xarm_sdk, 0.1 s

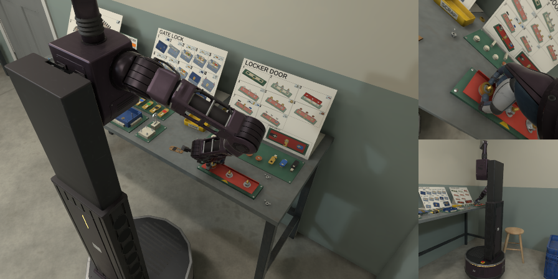R 291 -231 822, 0 1 -100, 100 0 0, 14, tips 14 21 90, 14 57 91, 5 38 52, -9 36 47, -18 35 43. Base. Camera -446 -742 1803, 59 43 -68, 59 -81 0
arm.set_servo_cartesian([291.2, -231.3, 821.7, 179.8, -0.3, 89.8])
arm.set_gripper_position(145)
arm.move_thumb(14.1, 21.2, 90.2)
arm.move_index(14.5, 57.3, 91.3)
arm.move_middle(5.2, 37.8, 52.4)
arm.move_ring(-8.6, 35.7, 46.9)
arm.move_little(-18.4, 35.2, 42.8)
base.move(0.0, 0.0, 0.0)

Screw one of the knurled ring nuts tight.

arm.set_servo_cartesian([290.2, -230.6, 822.1, 179.8, -0.3, 90.1])
arm.set_gripper_position(117)
arm.move_thumb(14.1, 22.2, 89.2)
arm.move_index(14.5, 54.9, 90.8)
arm.move_middle(5.2, 37.8, 52.3)
arm.move_ring(-8.7, 36.0, 46.6)
arm.move_little(-18.1, 35.3, 42.6)
base.move(-0.1, 0.0, 0.0)
